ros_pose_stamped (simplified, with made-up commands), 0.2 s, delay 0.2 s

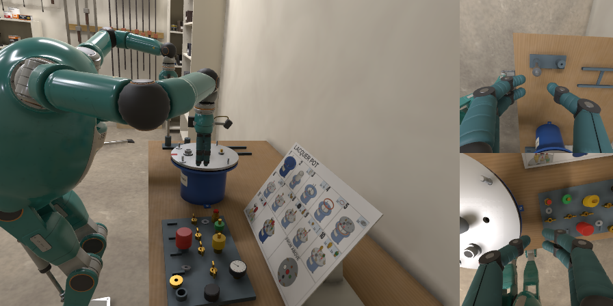R 455 -218 210, 1 0 -100, -13 -99 0, 18, tips 0 -18 146, 12 17 147, -12 17 147. L 395 423 248, 1 0 -100, 100 -1 1, 34, tips 0 26 145, 12 -25 147, -12 -25 146. Base. Camera 296 -1024 561, 27 89 -37, 96 -26 9
right_pose: {position: {x: 0.4552, y: -0.2181, z: 0.2102}, orientation: {x: 0.998, y: -0.063, z: 0.004, w: 0.001}}
right_gripper: {position: 0.0180}
right_thumb: {thumb_x: 0.0000, thumb_y: -0.0182, thumb_z: 0.1458}
right_index: {index_x: 0.0115, index_y: 0.0170, index_z: 0.1466}
right_middle: {middle_x: -0.0115, middle_y: 0.0169, middle_z: 0.1468}
left_pose: {position: {x: 0.3952, y: 0.4235, z: 0.2484}, orientation: {x: 0.712, y: 0.702, z: 0.003, w: 0.003}}
left_gripper: {position: 0.0342}
left_thumb: {thumb_x: 0.0000, thumb_y: 0.0261, thumb_z: 0.1454}
left_index: {index_x: 0.0115, index_y: -0.0252, index_z: 0.1468}
left_middle: {middle_x: -0.0115, middle_y: -0.0251, middle_z: 0.1461}
base: {forward: 0.0000, left: 0.0000, turn_left: 0.000}

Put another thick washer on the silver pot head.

right_pose: {position: {x: 0.4655, y: -0.2616, z: 0.1300}, orientation: {x: 0.999, y: -0.050, z: 0.004, w: 0.000}}
right_gripper: {position: 0.0181}
right_thumb: {thumb_x: 0.0000, thumb_y: -0.0180, thumb_z: 0.1458}
right_index: {index_x: 0.0115, index_y: 0.0168, index_z: 0.1468}
left_pose: {position: {x: 0.3952, y: 0.4234, z: 0.2485}, orientation: {x: 0.712, y: 0.702, z: 0.003, w: 0.002}}
left_gripper: {position: 0.0340}
left_thumb: {thumb_x: 0.0000, thumb_y: 0.0258, thumb_z: 0.1455}
left_index: {index_x: 0.0115, index_y: -0.0254, index_z: 0.1461}
left_middle: {middle_x: -0.0115, middle_y: -0.0254, middle_z: 0.1462}
